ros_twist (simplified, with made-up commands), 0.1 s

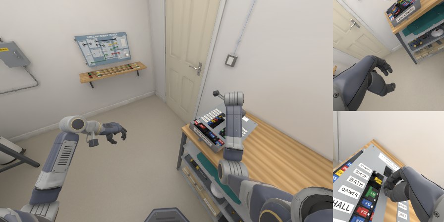R 553 -401 179, 0 0 -100, 50 -87 0, 5, tips 15 42 123, 22 62 127, 3 62 125, -10 40 66, -22 39 59. L 470 240 138, 0 0 -100, -62 78 0, 29, tips 15 -25 125, 24 -69 126, 6 -69 125, -10 -41 66, -21 -39 59. Base. Head -3 43. Camera 118 -4 673, 73 -4 -68, -5 -100 0

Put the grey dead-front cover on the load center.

right_twist: {linear: {x: 0.092, y: -0.003, z: 0.003}, angular: {x: 0.00, y: 0.00, z: 0.00}}
right_gripper: {position: 0.000}
right_thumb: {thumb_x: 0.000, thumb_y: 0.000, thumb_z: 0.000}
right_index: {index_x: 0.000, index_y: 0.000, index_z: 0.000}
right_middle: {middle_x: 0.000, middle_y: 0.000, middle_z: 0.000}
right_ring: {ring_x: 0.000, ring_y: 0.000, ring_z: 0.000}
right_little: {little_x: 0.000, little_y: 0.000, little_z: 0.000}
left_twist: {linear: {x: 0.000, y: 0.000, z: 0.000}, angular: {x: 0.00, y: 0.00, z: 0.00}}
left_gripper: {position: 0.029}
left_thumb: {thumb_x: 0.000, thumb_y: 0.000, thumb_z: 0.000}
left_index: {index_x: 0.000, index_y: 0.000, index_z: 0.000}
left_middle: {middle_x: 0.000, middle_y: 0.000, middle_z: 0.000}
left_ring: {ring_x: 0.000, ring_y: 0.000, ring_z: 0.000}
left_little: {little_x: 0.000, little_y: 0.000, little_z: 0.000}
cmd_vel: {linear: {x: 0.000, y: 0.000}, angular: {z: 0.00}}
head: {pan: 0.00, tilt: 0.00}
